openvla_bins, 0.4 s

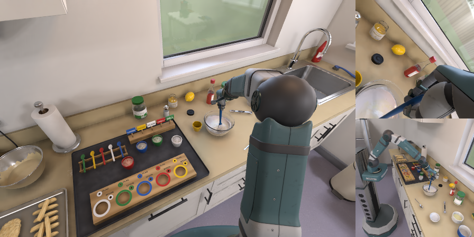R 228 -61 880, 17 66 73, -12 -72 69, 0, tips 15 35 124, 24 52 126, 6 47 125. Base. Head -2 44. Camera 752, 0 -71 -70

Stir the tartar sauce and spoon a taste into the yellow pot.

126 94 152 128 125 126 0 128 128 128 128 128 128 128 128 128 128 128 128 128 128
